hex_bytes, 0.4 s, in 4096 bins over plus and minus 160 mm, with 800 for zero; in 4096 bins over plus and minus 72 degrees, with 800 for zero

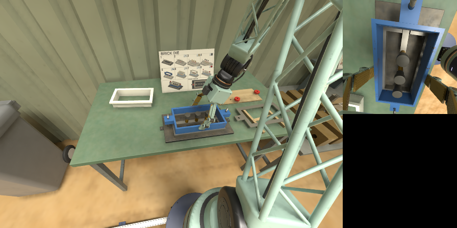R 153 573 495, -33 94 -5, 15 0 -99, 159. Base. Head -11 48. Camera 648, 0 74 67, 100 0 0

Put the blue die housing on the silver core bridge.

8028068358037FA80D006800800800800800
